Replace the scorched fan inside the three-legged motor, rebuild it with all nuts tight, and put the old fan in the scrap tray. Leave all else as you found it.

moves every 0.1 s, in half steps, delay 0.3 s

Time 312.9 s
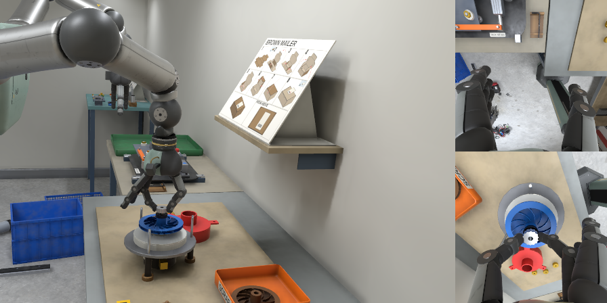C513 R470600510500600500406500535020t500480645i523586641m500517646r477583643e444501446 L410563657501600500524500403126t500576645i523426647m500426647r477426647e340462665

R497498497500620500500i500498501m500477490r500499500
R499498498501616498500i500498501r500498501e501508496
R499498498502618499500e499494502
R497498497502618501500e499492502
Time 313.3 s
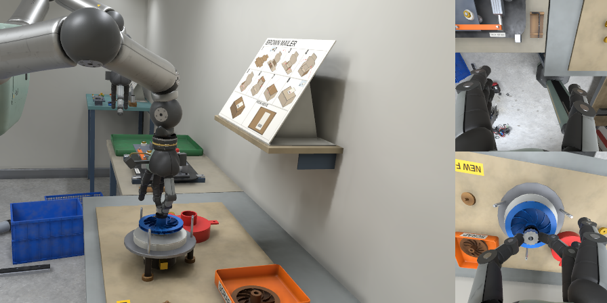C513 R470600510500600500480500598020t500480645i523583643m500517646r477580644e444501447 L410563657501600500524500403126t500576645i523426647m500426647r477426647e339462665

R499498498500620500500
R499498498500620500500e502504501
R499498498502610501500e500492506
R499498498500568500500
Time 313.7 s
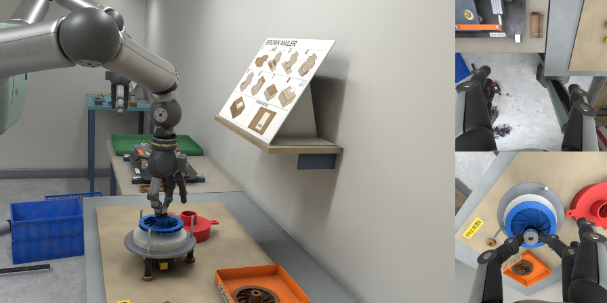C513 R470600510500600500554500584020t500480645i523581644m500518646r477578645e444502446 L410563657501600500524500403126t500576645i523426647m500426647r477426647e340462665

R499498498500526500500
hold
Rt500513495i500499500m500480492
R499498498500498500500t500510497m500485495
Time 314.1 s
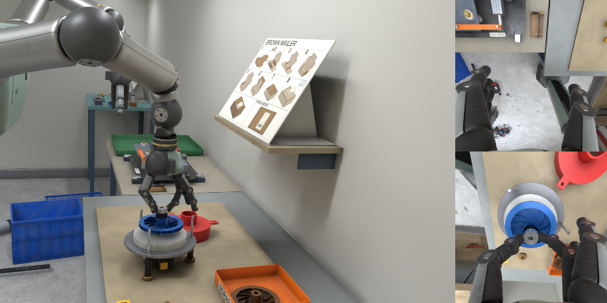C513 R470600510500600500589500545020t500480645i523581644m500518646r477578645e444501447 L410563657501600500524500403126t500576645i523426647m500426647r477426647e340462665

R499498498500494500500t500503499m500495498
R499498498500490500500t500499500i500501500m500500499
R499498498500480500500m500501500
R498498499500464500500t500499500
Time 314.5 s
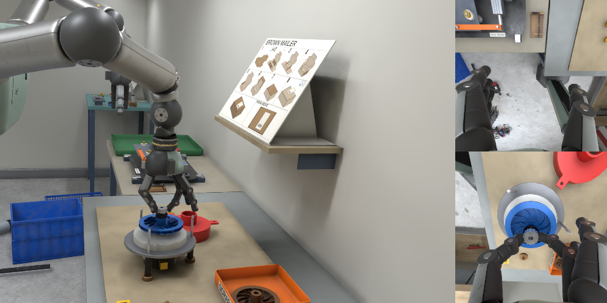C513 R471600510500600500589500546021t500480645i523580644m500518646r477578645e444501447 L410563657501600500524500403126t500576645i523426647m500426647r477426647e340462665

R496498499500430500500e500488506
R496500499500398500500t500498500m500501500
R496500499500388500500m500501500e500484508
R496498499500382500500m500501499
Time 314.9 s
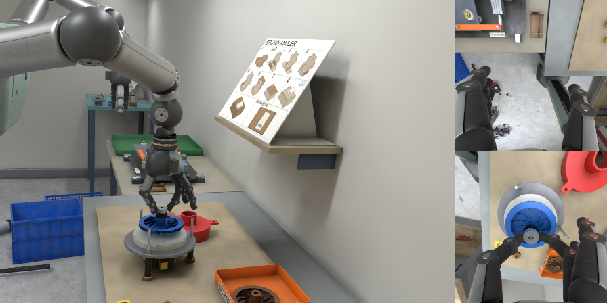C513 R471600510500600500563500578025t500478645i523581644m500521647r477578645e444499447 L410563657501600500524500403126t500576645i523426647m500426647r477426647e340462665

R496498499500382500500e499482510
R496500499500382500500i500503498r500503499
R498498499500382500500i500511493m500501501r500514492
R499498498500382500500i500513492m500501501r500517490e501500502
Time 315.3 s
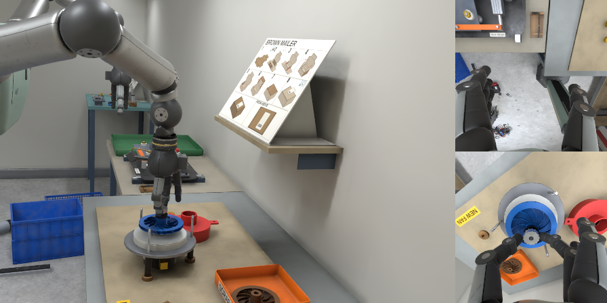C513 R470600510499600500490500600027t500476645i523581644m500521646r477578645e443496448 L410563657501600500524500403126t500576645i523426647m500426647r477426647e340462665

R499498498501384498500t500499500i500513491r500516489
R497500497501384498500i500512491r500512491
R497498497498382499500r500508494e503502503
R499498498498382499500i500506495r500505496
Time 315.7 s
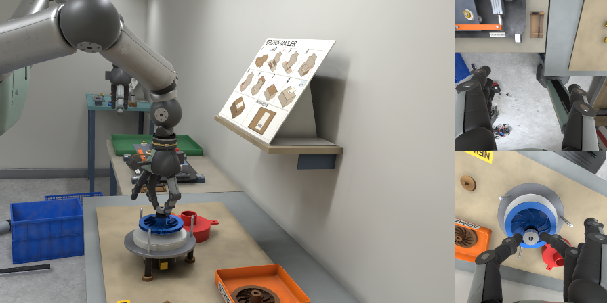C513 R470600510499600501417499556029t500476645i523593637m500523647r477594636e443495449 L410563657501600500524500403126t500576645i523426647m500426647r477426647e340462665

R499500498500382500500
R499498498500380500500r500501499e500502500
R498498499500382500500
R499500498500382500500
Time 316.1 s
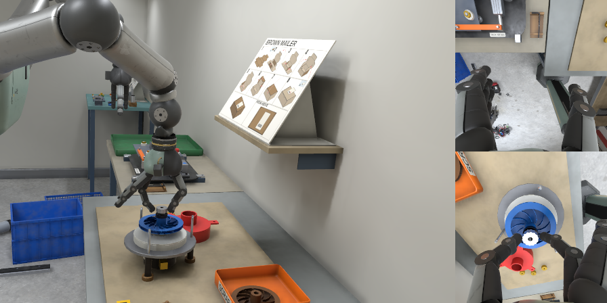C513 R470600510500600500404500470029t500475645i523602630m500523647r477602630e443494449 L410563657501600500524500403126t500576645i523426647m500426647r477426647e340462665

R499498498500384500500e502506501
R498498499500384500500
R498500499501384498500
R499498498501382498500e501502502
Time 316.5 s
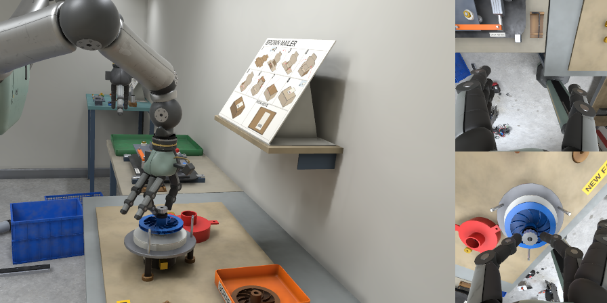C513 R470600510499600500463500407030t500475645i523603629m500523647r477602629e443494449 L410563657501600500524500403126t500576645i523426647m500426647r477426647e340462665

R498498499500382500500
R500498500500392500500
R500498500500432500500
R498498499500476500500
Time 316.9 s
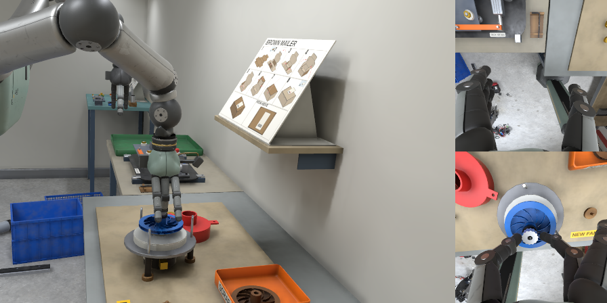C513 R470600510499600501548501412030t500475645i523603629m500523647r477602629e443494449 L410563657501600500524500403126t500576645i523426647m500426647r477426647e340462665

hold
hold
R497500497500504500500t500502500m500498500
R497500497500510500500t500505500m500495500
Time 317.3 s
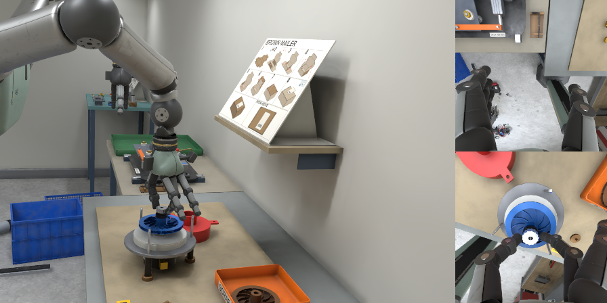C513 R470600510499600500572501431030t500475645i523603629m500523647r477602629e443493449 L410563657501600500524500403126t500576645i523426647m500426647r477426647e340462665

R497500497500518500500t500505500m500495500
R497498497500530500500t500501500m500495500
R499498498501564498500t500503499m500496499
R499500498501598498500t500510497i500496504m500487495r500496503
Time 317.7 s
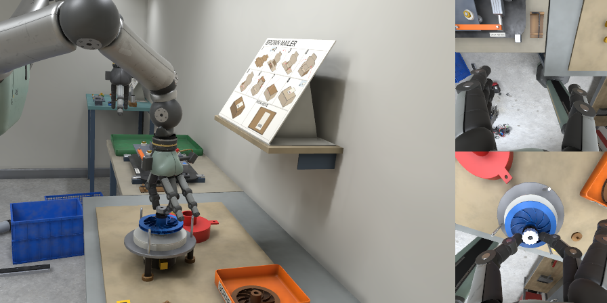C513 R470600510499600500567501426024t500478645i523603629m500519647r477602629e443493449 L410563657501600500524500403126t500576645i523426647m500426647r477426647e340462665

R497500497500616500500t500516494i500494505m500479491r500494505
R499500498500620500500t500517493i500494505m500478490r500494505
R499500498500618500500t500518493i500494505m500478490r500494505e503512497
R499498498500618500500i500494505r500494505
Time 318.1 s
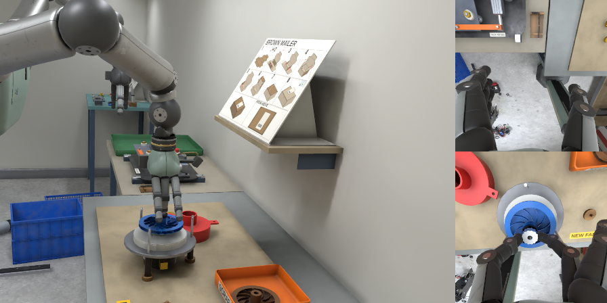C513 R470600510500600500508500400020t500478645i523600632m500516646r477599632e443497447 L410563657501600500524500403126t500576645i523426647m500426647r477426647e340462665

R499498498500618500500t500517494i500493505r500493505
R499498496500618500500r500493504
R499498496501620498500e501512496
R497500495501620498500i500496503r500495503e499492502
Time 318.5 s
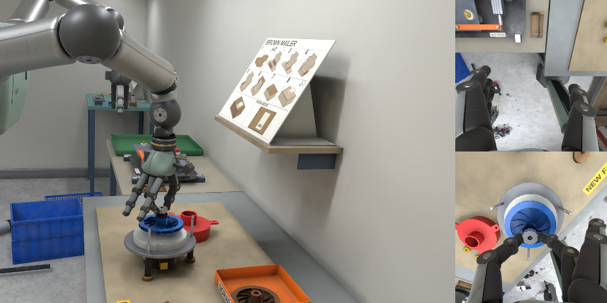C513 R470600510499600500428500431020t500479645i523592638m500516646r477592638e444501446 L410563657501600500524500403126t500576645i523426647m500426647r477426647e340462665

R497498495500620500500i500495503r500493504
R497498495500616500500i500497502e503504505
R497500495502620501500i500500499
R497498495502620501500i500499500r500497501e500492506
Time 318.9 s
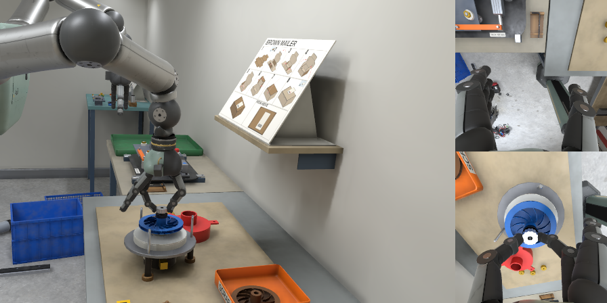C513 R470600510500600500401500513020t500479645i523587641m500516646r477585642e444501446 L410563657501600500524500403126t500576645i523426647m500426647r477426647e340462665

R498498493500620500500
R497498495500616500500i500495503r500498501e502506501
R495500495500618500500e501498502
R495500495500620500500e501492504
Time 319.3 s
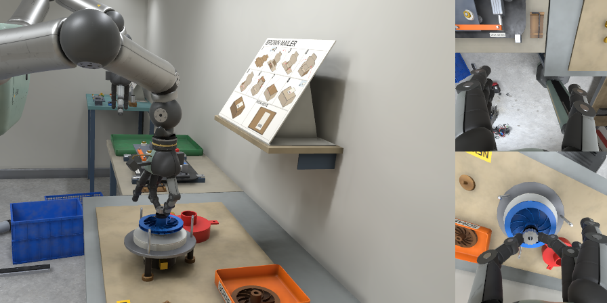C513 R470600510500600500449500586020t500480645i523585642m500517646r477579645e444501446 L410563657501600500524500403126t500576645i523426647m500426647r477426647e339462665

R495498495502620501500
R495498496502618501500e502512501
R497500497500616500500e502492507
R497498497500610500500
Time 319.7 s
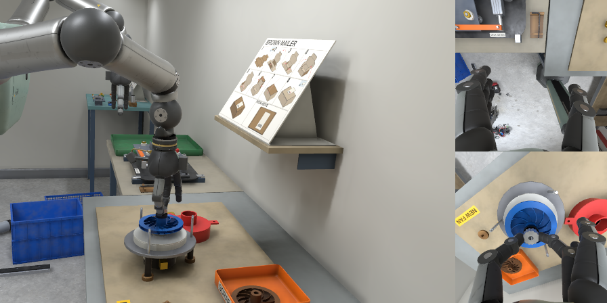C513 R471600510500600500535499594020t500480645i523581644m500518646r477579645e444502446 L410564657501600500524500403126t500576645i523426647m500426647r477426647e339462665

R496498499500568500500e501500502
R497500497500526500500
hold
Rt500510497m500483494r500499500
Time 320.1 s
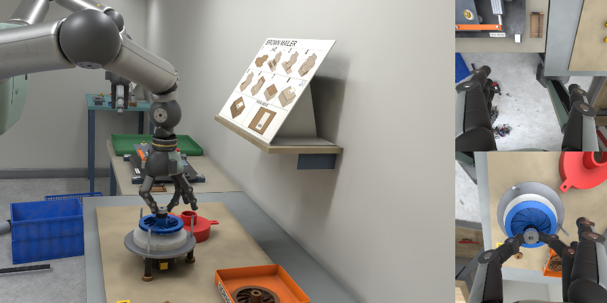C513 R471600510500600500589500546020t500480645i523581644m500518646r477578645e444502446 L410563657501600500524500403126t500576645i523426647m500426647r477426647e339462665

Rt500508497m500486495
R496498499502496501500t500503499m500495499r500501500
R496498499502490501500t500499500m500499500r500501500
R498498499500478500500m500500499
R498500499498462499500t500499500
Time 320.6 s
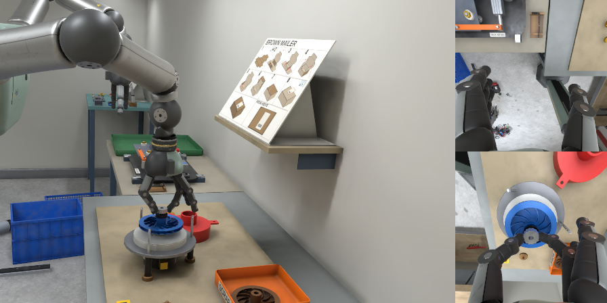C513 R470600510500600500589500545021t500480645i523581644m500519646r477577645e444501446 L410563657501600500524500403126t500576645i523426647m500426647r477426647e339462665

R498500499500432500500t500499500m500500499e502488509
R498498499500402500500t500497500m500502500
R496496499500388500500t500497500
R496498499500384500500e501484513
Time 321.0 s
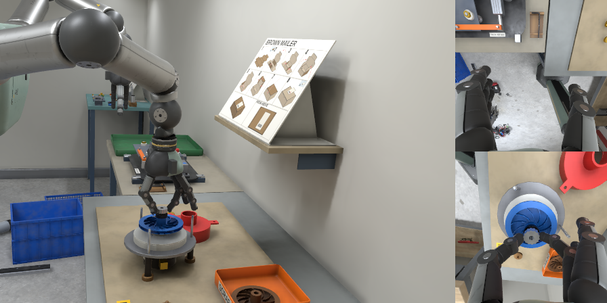C513 R470600510500600500576500565024t500479645i523581644m500521646r477579645e444500446 L410563657501600500524500403126t500576645i523426647m500426647r477426647e340462665

R498498499498384499500t500499500
R498498499498384499500i500509495r500510495
R496500499500386500500i500512493r500514492e498484506
R497500497500386500500i500512493r500512492
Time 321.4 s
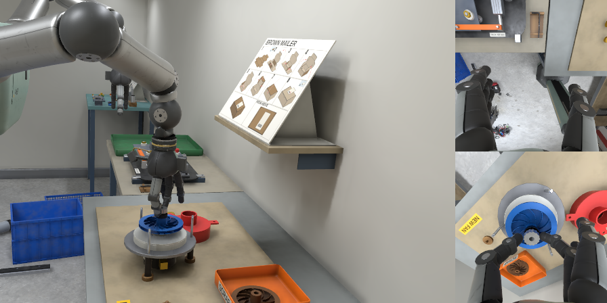C513 R470600510500600500503500600028t500476645i523581644m500522646r477579645e443497448 L410563657501600500524500403126t500576645i523426647m500426647r477426647e340462665

R497498497500384500500i500509494r500509494e501502502
R499498498500384500500m500501500r500510492
R499500498500384500500i500504497r500509492
R499498498500386500500i500505495r500504496e502504501
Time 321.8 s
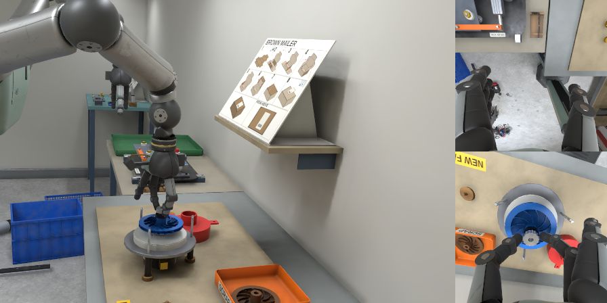C513 R470600510500600500426500567029t500476645i523593637m500522646r477591638e443494449 L410563657501600500524500403126t500576645i523426647m500426647r477426647e340462665

R498498499500386500500i500505495r500502498
R499498498501384498500
R499498498501386498500i500505495e501504502
R497498497498386499500
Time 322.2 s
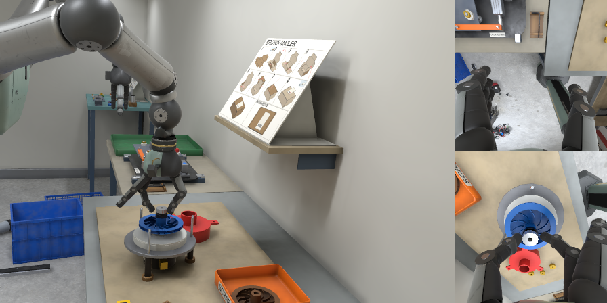C513 R470600510499600500403499475030t500476645i523597634m500523646r477596634e443495448 L410563657501600500524500403126t500576645i523426647m500426647r477426647e340462665

R499500498498384499500
R499498498500384500500e502506501
R498498499500384500500
R499500498500392500500
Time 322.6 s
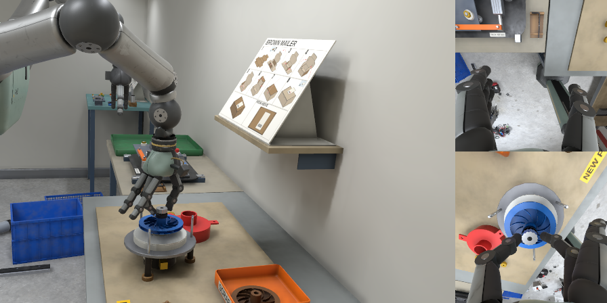C513 R470600510500600500456500410030t500475645i523597634m500523646r477595635e443494449 L410563657501600500524500403126t500576645i523426647m500426647r477426647e340462665

R499498498500434500500
R498498499500476500500
hold
hold
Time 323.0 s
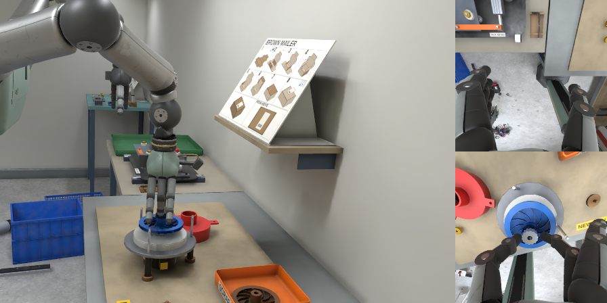C513 R470600509500600500524500403030t500475645i523598634m500523646r477595635e443494449 L410563657501600500524500403126t500576645i523426647m500426647r477426647e340462665

R499500498500506500500t500502500m500499500r500507494
R498500499500510500500t500505500m500495500
R498498499500516500500t500501500r500507494
R498498499501528498500m500495500
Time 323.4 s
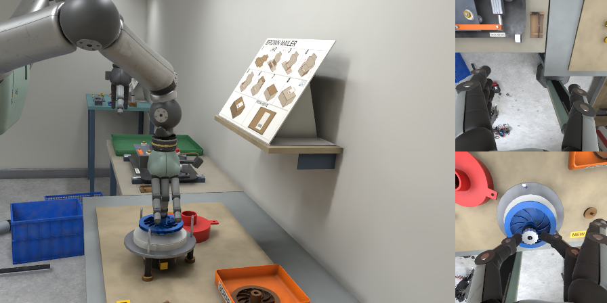C513 R470600510499600500527500404030t500476645i523598634m500523646r477596635e443494449 L410563657501600500524500403126t500576645i523426647m500426647r477426647e340462665

R499498498501556498500t500499500m500495500
R499498498502582501500t500510497i500504497m500487495r500501499
R498498499502592501500t500520493i500501499m500475488r500497502
R496500499500592500500t500527488i500497502m500466480r500494505e504512501
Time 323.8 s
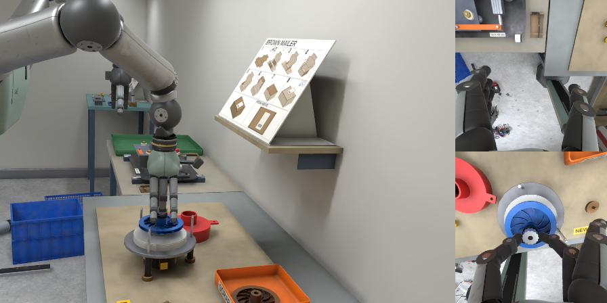C513 R470600510500600500510500400025t500477645i523598634m500519647r477601631e443495448 L410563657501600500524500403126t500576645i523426647m500426647r477426647e340462665

R496498499500594500500i500493505m500467481r500493505
R496498499500592500500i500494505m500466481r500495504
R498498499500578500500i500493505r500497502
R499498498500564500500i500493504r500499501e502504501
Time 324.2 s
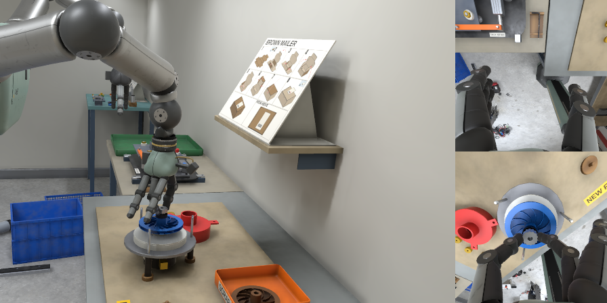C513 R470600510500600500437500422019t500479645i523596635m500516646r477593637e443498447 L410563657501600500524500403126t500576645i523426647m500426647r477426647e340462665

R497498497500556500500
R496498499500554500500i500494503r500498501
R499498498500554500500i500493504r500499501
R499496498500554500500
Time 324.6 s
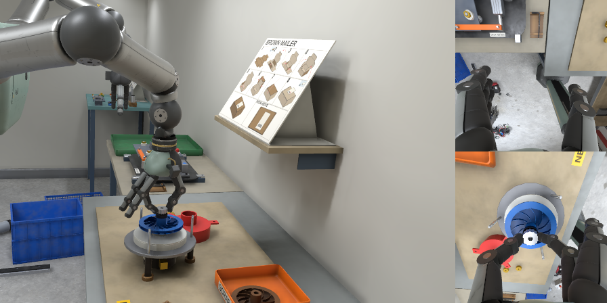C513 R470600510500600500409500459019t500479644i523588640m500516646r477590639e444500447 L410563657501600500524500403126t500576645i523426647m500426647r477426647e340462665

R499498498501554498500i500494503r500498501
R499498498501556498500r500499501e501504498
R499496498500554500500
R498498499500554500500r500499501e501490504
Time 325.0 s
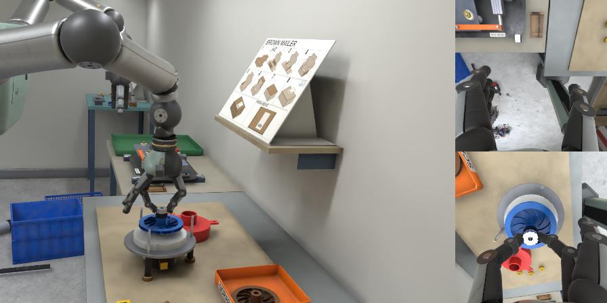C513 R470600510499600500400499499019t500480644i523581644m500516646r477589640e444502446 L410563657501600500524500403126t500576645i523426647m500426647r477426647e340462665

R499498498500556500500r500499500e500486506
R499496498500556500500r500501499
R499496498500556500500
R499498498501552498500e501504498
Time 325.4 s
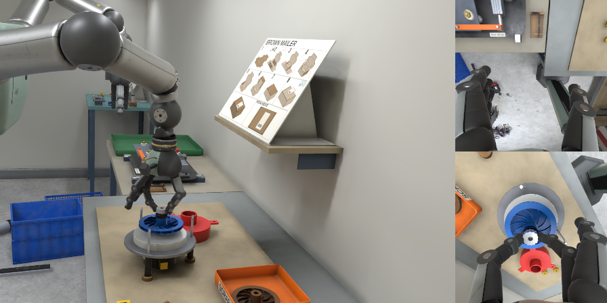C513 R470600510500600500408500539019t500480644i523578645m500516646r477588641e444501447 L410563657501600500524500403126t500576645i523426647m500426647r477426647e340462665

R499498498500500500500
hold
hold
hold
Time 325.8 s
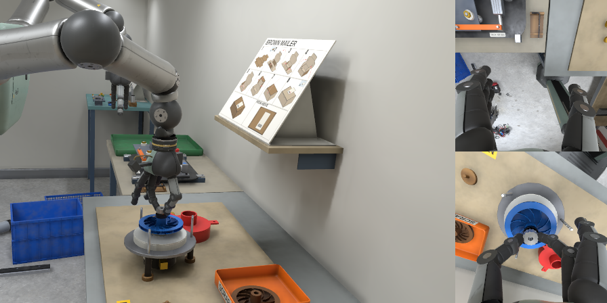C513 R470600510500600500428500569019t500480644i523578645m500517646r477584643e444501447 L410563657501600500524500403126t500576645i523426647m500426647r477426647e340462665

hold
R499498498500504500500
R499498498501522498500t500529486m500460476
R499498498501540498500t500529485m500459474
R499498498501546498500t500530485e501504498
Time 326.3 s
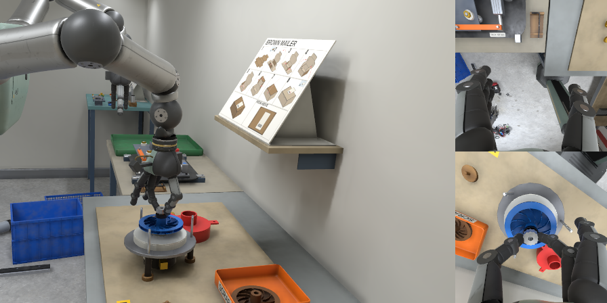C513 R470600510499600500422499563019t500480644i523578645m500517646r477584643e444501447 L410563657501600500524500403126t500576645i523426647m500426647r477426647e340462665

R499498498501546498500e500488506
R499498498500540500500
R498498499500532500500
R499498498500520500500
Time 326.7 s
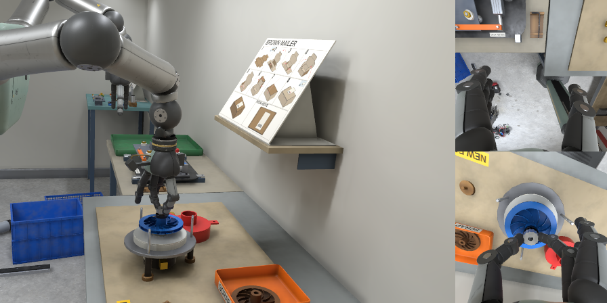C513 R470600510500600500443500582019t500480644i523578645m500517646r477584643e444501446 L410563657501600500524500403126t500576645i523426647m500426647r477426647e340462665

hold
hold
R497496497t500523490m500467483r500503498
Rt500508497m500488496r500501499
